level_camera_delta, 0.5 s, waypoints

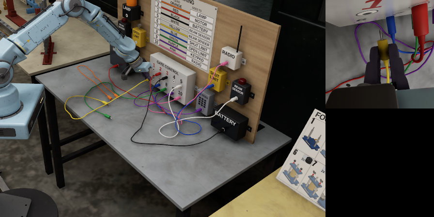R -29 911 1670, 57 82 0, 60 -41 -69, 12. Base. Camera 1004, 3 55 84, 100 -5 0

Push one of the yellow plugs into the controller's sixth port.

R496522515500501500488 B500500500
